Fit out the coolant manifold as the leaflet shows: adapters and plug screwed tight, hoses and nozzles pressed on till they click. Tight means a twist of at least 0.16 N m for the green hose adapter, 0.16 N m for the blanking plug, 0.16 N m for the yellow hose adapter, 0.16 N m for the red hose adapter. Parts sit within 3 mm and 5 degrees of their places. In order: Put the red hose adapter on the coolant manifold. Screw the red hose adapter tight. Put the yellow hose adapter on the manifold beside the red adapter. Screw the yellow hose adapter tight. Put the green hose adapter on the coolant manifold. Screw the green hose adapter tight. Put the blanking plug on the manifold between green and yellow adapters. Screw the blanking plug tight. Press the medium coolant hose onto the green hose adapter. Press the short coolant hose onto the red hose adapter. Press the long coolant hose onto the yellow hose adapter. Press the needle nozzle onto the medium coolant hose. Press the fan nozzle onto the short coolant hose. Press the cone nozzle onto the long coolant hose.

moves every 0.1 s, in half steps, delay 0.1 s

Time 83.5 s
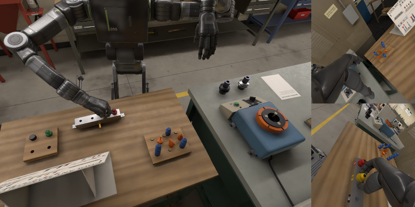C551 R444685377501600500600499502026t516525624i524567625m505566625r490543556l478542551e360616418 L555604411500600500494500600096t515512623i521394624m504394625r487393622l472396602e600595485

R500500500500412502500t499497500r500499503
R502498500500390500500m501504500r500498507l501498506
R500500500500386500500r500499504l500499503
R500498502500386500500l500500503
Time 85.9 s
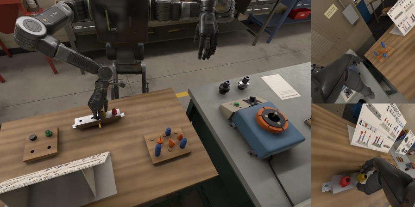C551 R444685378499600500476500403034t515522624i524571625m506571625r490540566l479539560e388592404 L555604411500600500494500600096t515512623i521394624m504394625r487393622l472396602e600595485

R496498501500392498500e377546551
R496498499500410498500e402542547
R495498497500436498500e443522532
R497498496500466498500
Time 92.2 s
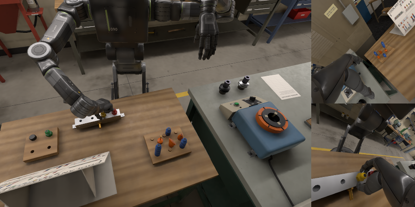C551 R445686377501600500527500596035t515522624i524571625m507572625r490541564l478540558e387620406 L555604411500600500494500600096t515512623i521394624m504394625r487393622l472396602e600595485

R496498503498382502500r500499501
R496498501498382502500
R498498502498384502500t500501500r500499501l500499501e547466490
R498496502498384502500e533452490
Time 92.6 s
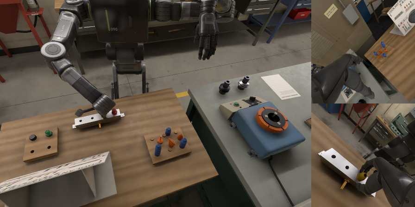C551 R445686377501600500451500587035t515522624i524571625m507572625r490540566l479540559e402616403 L555604411500600500494500600096t515512623i521394624m504394625r487393622l472396602e600595485

R496496503498382502500
R496498503500384500500
R498498502500384500500
R496498503500384500500
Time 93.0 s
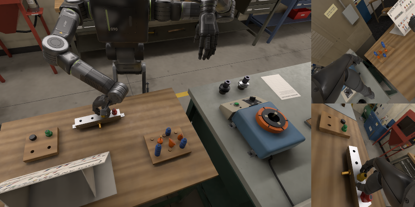C551 R445686378501600500403501526034t515523624i524571625m507572625r490540566l478539560e406608402 L555604411500600500494500600096t515512623i521394624m504394625r487393622l472396602e600594485

R496498503500384500500
R498498502500384500500
R498498500498386500500
R498498502498386500500
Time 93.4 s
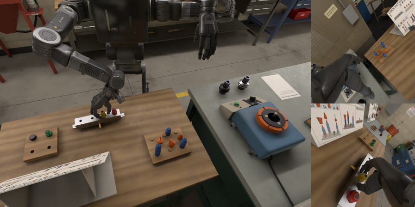C551 R444686378500600500414500449034t515523624i524571625m507572625r490540566l478539560e400600401 L555604411500600500494500600096t515512623i521394624m504394625r487393622l472396602e600594485

R496498503500386500500
R496498503500386500500
R496498501502386498500e403488529
R498498500502386498500e385514542
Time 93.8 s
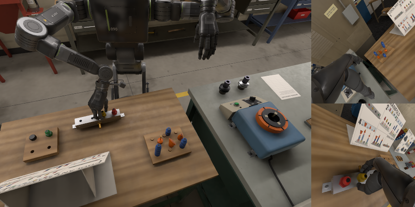C551 R444686378499600500475500403034t515523624i524571625m507572625r490540566l478539560e388592404 L555604411500600500494500600096t515512623i521394624m504394625r487393622l472396602e600594485

R496498499500384498500e379536551
R496498499498398498500e404528547
R495498497497422496500e437518535
R497498496500452498500e463514522
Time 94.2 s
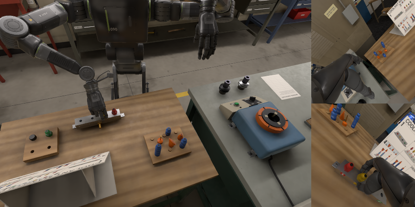C551 R444685378499600500546500411034t515523624i524571625m507572625r490540566l478539560e367596411 L555604411500600500494500600096t515512623i521394624m504394625r487393622l472396602e600595485

R497498496500478498500
hold
hold
R498500500
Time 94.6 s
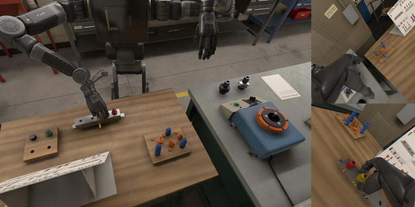C551 R444685378500600500559500420034t515523624i524571625m507572625r490540566l478539560e362598414 L555604411500600500494500600096t515512623i521394624m504394625r487393622l472396602e600594486

Rt500503500i500498500m500497500
Rt500505500i500496500m500495500
R496498501500502500500t500505500i500496500m500495500e496508503
Rt500505500i500496500m500495500e491512506
R498498500502504500500t500499500i500495500m500495500
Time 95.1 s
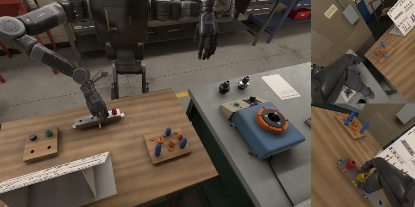C551 R444685378500600500558500419026t515526625i524567625m507567625r490540566l478539560e362598415 L555604411500600500494500600096t515512623i521394624m504394625r487393622l472396602e600594486

R498498500500506500500t500499500
R498498500500512500500t500509498m499497499r500500499
R498498502500526500500t502524493i498492497m499491496r500500497l501501498
R498498502500544500500t504535486i497486494m499485492
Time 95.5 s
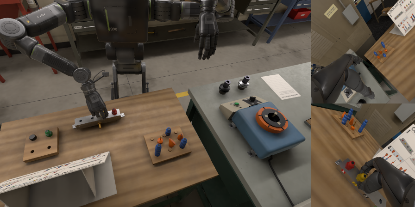C551 R444685378500600500554500416023t515527625i524564626m506564626r490540566l478539560e362600415 L555604411500600500494500600096t515512623i521394624m504394625r487393622l472396602e600594486

R500498502500572500500t503526491i498488496m500488495r500500497l501501497
R500498500500596500500t502520494i499491497m500491496r500500497e557534468
R500498500500610500500t502520493i499490497m500490496l501500498
R502498500500614502500t502522493r500500497l500500498
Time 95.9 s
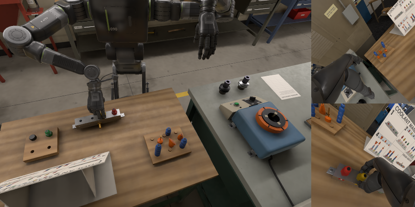C551 R444685378501600501505501400020t515529624i524564625m506564625r490540562l479540556e367606412 L555604411500600500494500600096t515512623i521394624m504394625r487393622l472396602e600595485

R502498500500614502500t503523492i498490497m499489495l500500498
R502498500500616502500r500501497l500500498
R500498500500616502500r500501497l500501498e593512474
R500498500502614502500t504522493l500501498e595478474
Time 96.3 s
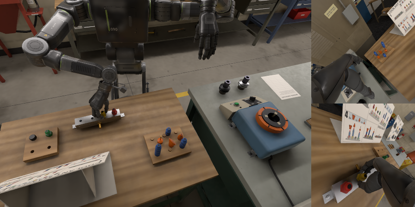C551 R444686378501600500433501425020t514529624i524564625m506564625r490540559l479540554e383614406 L555604411500600500494500600096t515512623i521394624m504394625r487393622l472396602e600595485

R500498500500612502500e589462477
R500498500500614500500r500501498l500501498e575472485
R500498500500616500500e561486492
R500498498502614500500e546498496
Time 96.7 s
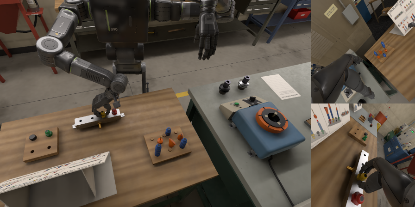C551 R444686378500600500400500493020t515529624i524564625m506564625r490541557l478541552e400610402 L555604411500600500494500600096t515512623i521394624m504394625r487393622l472396602e600595485

R500498498500614500500r500502499
R500498500500614500500e518512501
R500498500500614500500t502520493
R500498498500612500500
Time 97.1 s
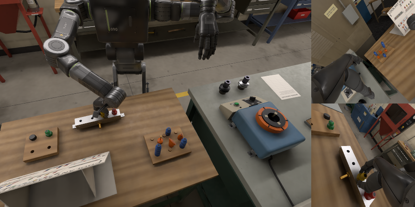C551 R444686377500600500424500565020t515530624i524565625m506564625r490543555l478542551e406611402 L555604411500600500494500600096t515512623i521394624m504394625r487393622l472396602e600595485

R498498498500614498500
R498498500500614498500t502521493i498488496
R498498500500614498500t502522492i498487496m500488495
R500498500500612500500t503520493i498489496m500488495e421506513
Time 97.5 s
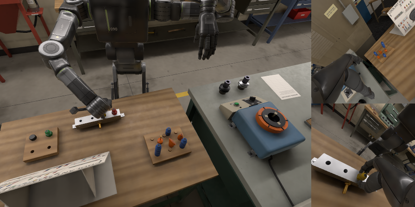C551 R444686377500600501490499600020t514530624i524565625m506565625r490543555l478542551e401615403 L555604411500600500494500600096t515512623i521394624m504394625r487393622l472396602e600594485

R500498500500598500500t505522492i497489496m500486494
R502496500498582498500t508522492e426508519
R504496497498562498500t510522493m499484494
R506496497498548498500t512522492
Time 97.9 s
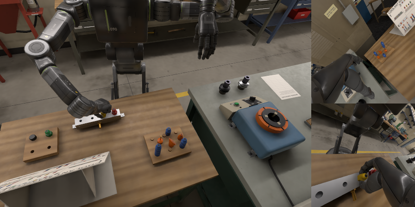C551 R443686378499600501550499587018t509531623i524562624m508566625r490543555l478542551e386617406 L555604411500600500494500600096t515512623i521394624m504394625r487393622l472396602e600595485

R505496495498530498500t512523492i497490497m498482493
hold
Rt515522493i498492498m497484494
Rt516521494i498493498m497486495
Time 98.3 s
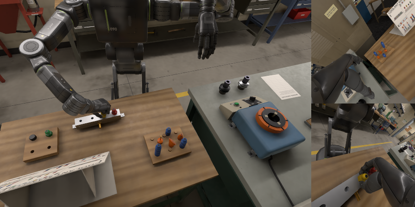C551 R443686378500600502564499577018t508531623i524561624m508567626r490543555l478542551e380617408 L555604411500600500494500600096t515512623i521394624m504394625r487393622l472396602e600595485

Rt516519494i498494498
Rt508510498i498497499m500493498
R507498495498500498500t499500500i499500500m501499500
R507498495498498498500t498499500i500501500m501500500
R508498497498496498500t498498500i500502500m500501500
R508498497496494499500t499498499m500502499
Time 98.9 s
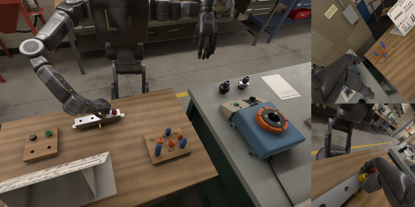C551 R443686378500600502563499577020t508530624i525561625m508568626r490543555l478542551e380618408 L555604411500600500494500600096t515512623i521394624m504394625r487393622l472396602e600595485

R508496497496490499500t500498499i499503499m500502499
R508490497498482500500t503492500i500510500m499507499r500498504l500499503
R506482497498474500500t505492501i500512501m499505500
R502476498498466500500t505494501i498511501m499502500r500498507l501498506
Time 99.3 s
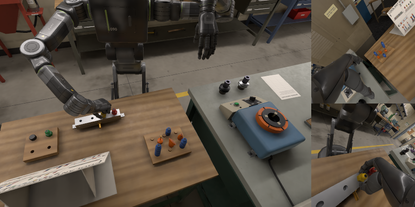C551 R444685378500600501558499581028t508526623i525567624m508572625r490543556l478541551e381617407 L555604411500600500494500600096t515512623i521394624m504394625r487393622l472396602e600595485

R496474501500462500500t504498501i498504501m499499500r500500504l500499503
R496478503500446500500i499499500r500500503l500500503
R496486503500420500500t502500500i500497500r500500502l500500502
R500494502500400500500
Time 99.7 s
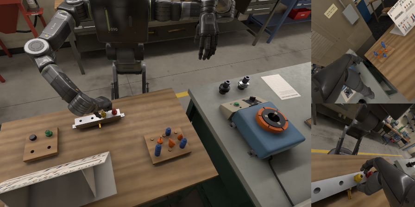C551 R444681377500600500535499594039t514521624i524575626m506574625r490541562l478540556e387615405 L555604411500600500494500600096t515512623i521394624m504394625r487393622l472396602e600595485

R500494502500392500500r500500502
R500494502498390500500r500500502l501500501
R498494502498388500500e551464489
R496496503498388500500r500499501
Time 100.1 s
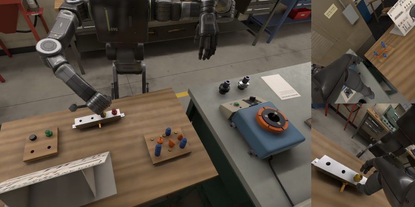C551 R445680377501600500467500594038t515521624i524573625m506574625r490541565l478540558e401612402 L556604411500600500494500600096t515512623i521394624m504394625r487393622l472396602e600595485

R496494503500392500500l500499501e523456494
R499496504500392500500
R498494502500392500500
R498496502500390500500
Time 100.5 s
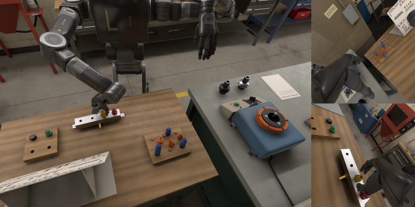C551 R444679377501600500411501547038t515521624i524573625m506574625r490540566l479539559e405604401 L555604411500600500494500600096t515512623i521394624m504394625r487393622l472396602e600595485

R496494503500390500500
R497496505500392500500
R496494503500392500500e454470506
R494490501500410500500
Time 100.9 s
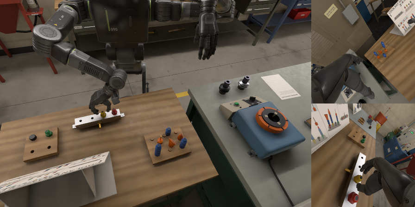C551 R444679378500600501404500474038t515521624i524573625m506574625r490540566l479539560e401597401 L555604411500600500494500600096t515512623i521394624m504394625r487393622l472396602e600595485

R488478498498444500500
R474472490498466498500
R454476481500472498500
R435484475500466500500
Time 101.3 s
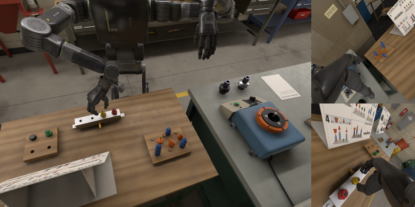C551 R442675377500600500425500434038t515521624i524573625m506574625r490540566l479539560e392591403 L555604411500600500494500600096t515512623i521394624m504394625r487393622l472396602e600595485

R422490471500462500500
R415494468500458500500
R417498467500458500500
R417498467500458500500
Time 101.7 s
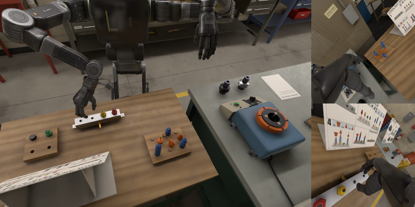C551 R429673371500600500444500417038t515521624i524573625m506574625r490540566l479539560e375587409 L555604411500600500494500600096t515512623i521394624m504394625r487393622l472396602e600595485

R419498467500458498500e403516559
R417498465500458498500e404524565
R415500468498458500500e416524565
R417500467498458500500e429520563
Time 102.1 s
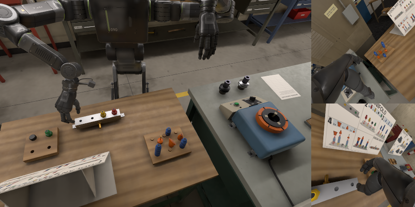C551 R413673364500600501470501405038t515521624i524573625m506574625r490540566l479539560e357589419 L555604411500600500494500600096t515512623i521394624m504394625r487393622l472396602e600595485

R417500467500458500500e441522559
R419502465500458498500e449528555
R419506467500458500500e463516545
R426514470500462500500e473516533
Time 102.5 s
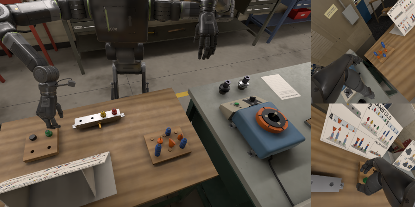C551 R397673357500600501499501400038t515521624i524573625m506574625r490540566l479539560e344593431 L555604411500600500494500600096t515512623i521394624m504394625r487393622l472396602e600595486

R437520474498464500500e485516519
R452526480498470498500e491520510
R469528487498478500500e497516505
R485522494498486500500e501512496
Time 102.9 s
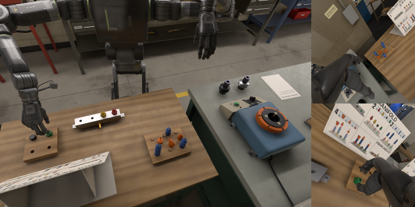C551 R385678351500600501523500403038t515521624i524573625m506574625r490540566l479539560e341596435 L555604411500600500494500600096t515512623i521394624m504394625r487393622l472396602e600594485

R494514499500490500500e502508498
R498506500e502502498
hold
hold
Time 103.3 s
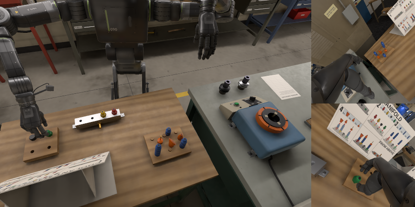C551 R382681350501600500530500405038t515521624i524573625m506574625r490540566l479539560e341598435 L555604411500600500494500600096t515512623i521394624m504394625r487393622l472396602e600595485

R500500502
hold
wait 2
R500502500
R500508502
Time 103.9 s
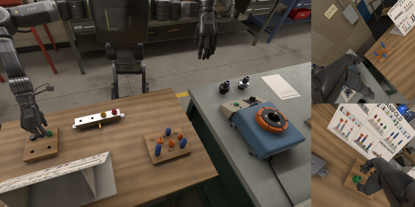C551 R383681351500600500530500405038t515521624i524573625m506574625r490540566l479539560e341597435 L555604411500600500494500600096t515512623i521394624m504394625r487393622l472396602e600595485

R500518502
R500526502498500502500
R500530502
R502526502
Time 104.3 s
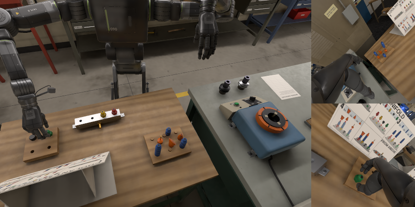C551 R383685351500600500530500405038t515521624i524573625m506574625r490540566l479539560e341599434 L555604411500600500494500600096t515512623i521394624m504394625r487393622l472396602e600595485

R500520500
R500514500
R498508500
hold
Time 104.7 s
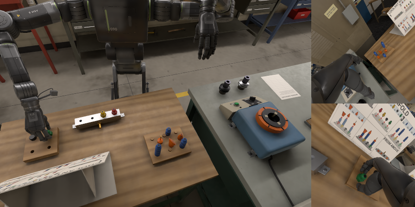C551 R383689351500600500530500405038t515521624i524573625m506574625r490540566l479539560e342601433 L555604411500600500494500600096t515512623i521394624m504394625r487393622l472396602e600595485

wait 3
Rt500502500i500497500m500497500
Rt500507500i500491500m500492500
Rt500502500i500497500m500497500
Rt501511498i499495499m500495499r500500499l500501499
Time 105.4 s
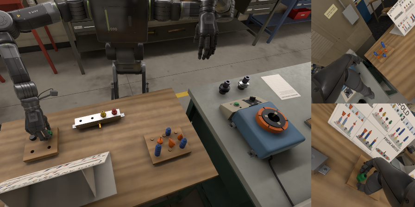C551 R383690351500600500530500405029t515524624i524568626m506569625r490540566l479539560e342601433 L555604411500600500494500600096t515512623i521394624m504394625r487393622l472396602e600595485

Rt500501500i500497500m500498500r499500500l501500500
R500500500t500503500i500495500m500495500
Rt500501500i500499500m500499500r500500501
Rt502520494i499492497m500492496r500501498l500500498
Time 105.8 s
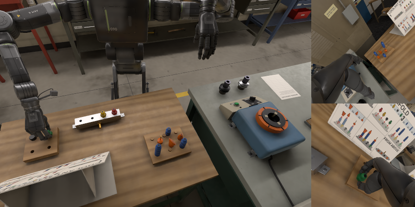C551 R383689351500600500530500405024t515527624i524565626m506566625r490540566l479539560e342601433 L555604411500600500494500600096t515512623i521394624m504394625r487393622l472396602e600595485

Rt504535485i498486494m499486493r500500497
Rt505538482i497482493m499483492l501500497
Rt504537482i497481493m499481492r500500497l501501497
R500494500i497481493r500500497
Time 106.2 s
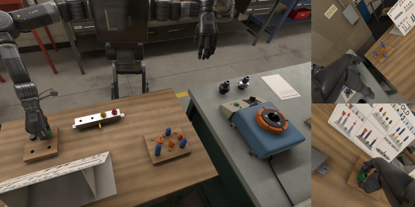C551 R383690351500600500530500405019t516531623i524564625m506565624r490540563l479539557e343601433 L555604411500600500494500600096t515512623i521394624m504394625r487393622l472396602e600595485

R500490500t504535484l500500498
R500482500t504532486i497483494m500482492r500500497l500500498
R502476502500498500500t504529488i497485495m500484493l500500498
R509466507500494500500t503527489i497487496m499486494r500501497l500501498
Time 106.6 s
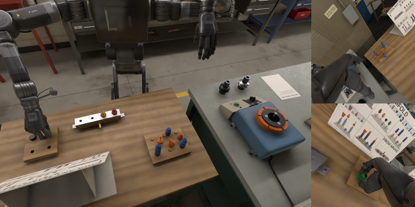C551 R383688351499600500530500405019t515531623i524564625m507565625r490540560l479540554e342601433 L555604411500600500494500600096t515512623i521394624m504394625r487393622l472396602e600595485

R520458513500488500500t503524491i498488496m499487495l500501498
R547456525500480498500t503523492r500501498
R573464538502474498500t503522493i498488497m500488496r500501499l500501499
R594478549502470500500i498489497r500501499l500501499
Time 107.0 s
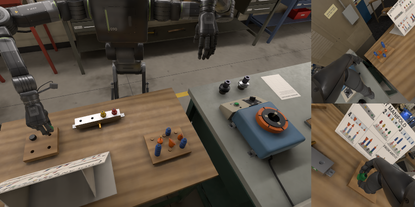C551 R389680354500600499539499408019t515530623i524564625m506565625r490541557l478541552e341598435 L555604411500600500494500600096t515512623i521394624m504394625r487393622l472396602e600595485

R602488554502468500500t503522492m500489496r500501499e509490484
R598496552500470500500t502521493i498490497r500501499e515492481
R587500546500472498500t502519493m500490496r499501499
R567508535500478498500
